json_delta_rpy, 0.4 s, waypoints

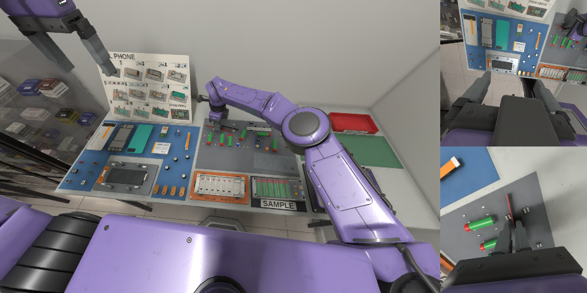R 575 76 829, 0 0 -100, 98 -18 0, 12. L 406 347 1199, 0 0 -100, 0 -100 0, 94. Base. Head 7 58. Camera 119 9 1382, 53 7 -85, 12 -99 0

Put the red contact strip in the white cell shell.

{"right": {"position": {"x": 0.1, "y": 0.2, "z": -3.2}, "rotation": {"roll": 0.0, "pitch": -0.1, "yaw": 0.5}}, "left": {"position": {"x": 0.4, "y": 0.8, "z": -0.6}}, "base": {"forward": 0.6, "left": 0.0, "turn_left": 0.0}}
